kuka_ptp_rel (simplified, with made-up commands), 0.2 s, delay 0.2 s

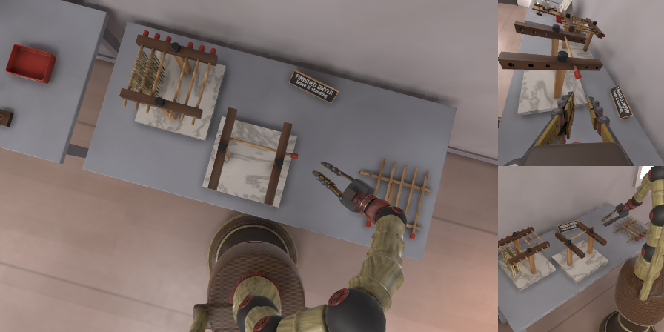R joints 54 11 28 107 -119 -64 13, 473 -235 256, 57 56 -60, 82 -48 32, 28. Torso joints 230. Base. Camera 407 22 1412, 7 0 -100, -2 -100 0

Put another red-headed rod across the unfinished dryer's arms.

PTP_REL {A1 4.67, A2 -0.34, A3 1.41, A4 1.64, A5 3.52, A6 1.35, A7 -0.55}
GRIP(34.5)
